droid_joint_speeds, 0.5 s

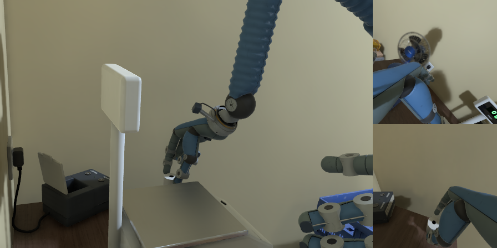R joints 122 9 -10 116 56 36 28, 601 -553 69, 34 0 -94, -2 -100 0, 39, tips 27 30 198, 27 120 200, 11 70 119, -19 65 106. L joints 129 1 21 138 4 79 67, 627 45 304, 57 -76 -32, -77 -63 12, 154, tips 26 17 196, 37 -167 199, 7 -168 200, -22 -169 194. Torso joints 295. Camera 1000 355 506, -41 -87 -27, -91 41 8

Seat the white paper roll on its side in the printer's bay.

[-0.02, 0.00, 0.01, -0.02, -0.01, 0.01, 0.01, 0.86, 0.001, 0.021, 0.000, 0.002, -0.015, 0.000, 0.000, 0.000, 0.002, 0.000, 0.000, 0.003, 0.00, 0.00, 0.00, 0.00, 0.00, 0.00, 0.00, 0.00, 0.000, 0.000, 0.000, 0.000, 0.000, 0.000, 0.000, 0.000, 0.000, 0.000, 0.000, 0.000, 0.000]
